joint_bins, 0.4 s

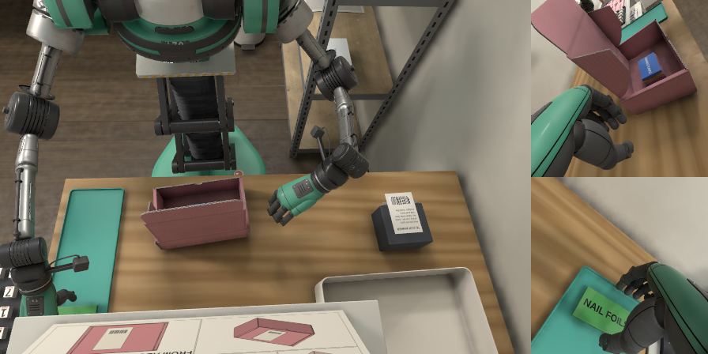R joints 55 28 -35 60 33 -58 18, 692 -286 824, 1 1 -100, 100 -6 1, 67, tips 15 6 124, 22 87 125, 4 88 125, -13 88 122, -27 89 109. L joints 30 43 -10 98 83 -86 -53, 488 238 902, 4 -10 -99, -29 95 -11, 25, tips 15 -26 124, 21 -67 125, 4 -66 125, -13 -67 122, -28 -69 109. Torso joints 251. Base. Camera 776 121 1696, -42 9 -90, 10 99 5

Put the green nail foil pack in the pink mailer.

125 124 127 117 125 140 126 177 128 128 128 128 128 128 128 128 128 128 128 128 128 128 128 128 128 128 128 128 128 128 69 128 128 128 128 128 128 128 128 128 128 128 128 128 128 128 128 128 128 128
